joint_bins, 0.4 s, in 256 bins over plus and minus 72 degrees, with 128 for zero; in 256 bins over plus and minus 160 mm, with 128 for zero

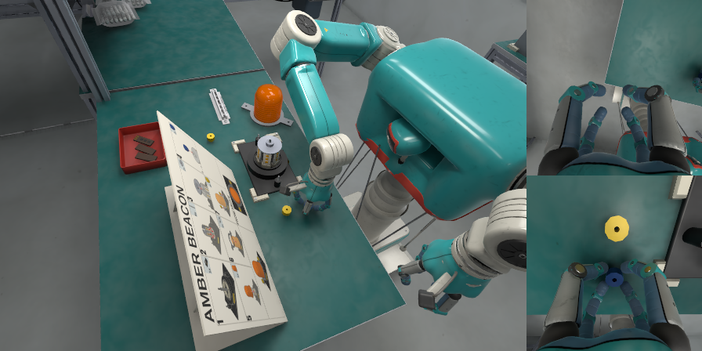R joints 113 27 -95 94 -74 70 46, 423 9 771, 0 -1 -100, -77 -64 0, 29, tips 0 -21 123, 21 0 123, 0 22 123, -21 0 123. L joints 94 80 -56 117 -68 103 27, 400 289 931, -1 1 -100, 81 -58 -1, 36, tips 0 25 123, 25 0 123, 0 -25 123, -25 0 123. Torso joints 255. Camera 733 271 1398, -30 -51 -81, -90 42 7

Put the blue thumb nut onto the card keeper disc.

128 128 128 128 128 128 128 12 128 133 126 121 128 126 128 121 126 134 128 126 128 128 128 128 128 128 128 73 128 128 128 128 128 128 128 128 128 128 128 128 128
